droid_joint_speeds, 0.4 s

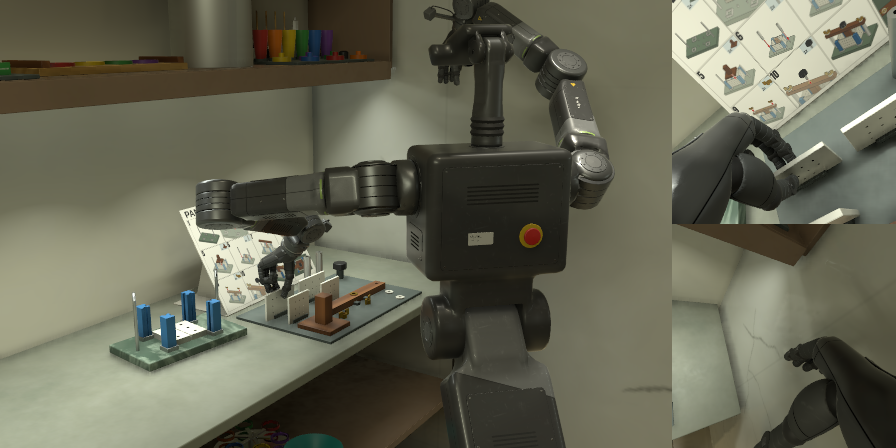R joints 128 15 -85 49 -93 94 -145, 566 -114 1407, 0 0 -100, 100 0 0, 96, tips 15 -12 123, 21 106 124, 4 106 125, -13 107 122, -28 104 102. L joints 73 69 -97 117 35 -79 105, 422 373 890, 0 0 -100, -72 -70 0, 10, tips 15 -33 124, 24 -58 126, 6 -59 125, -10 -40 66, -21 -39 60. Torso joints 349. Base. Camera -1399 559 1515, 96 -18 -24, -18 -98 -1

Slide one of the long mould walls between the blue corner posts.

[0.00, 0.00, 0.00, 0.00, 0.00, 0.00, 0.00, 0.00, 0.000, 0.000, 0.000, 0.000, 0.000, 0.000, 0.000, 0.000, 0.000, 0.000, 0.000, 0.000, 0.000, 0.000, 0.000, -0.01, 0.00, 0.00, 0.00, -0.01, 0.01, 0.00, 1.00, 0.000, -0.006, 0.000, -0.001, 0.010, -0.001, 0.000, 0.012, 0.000, 0.000, 0.000, 0.000, 0.000, 0.000, 0.000, 0.000, 0.000, 0.000, 0.000]
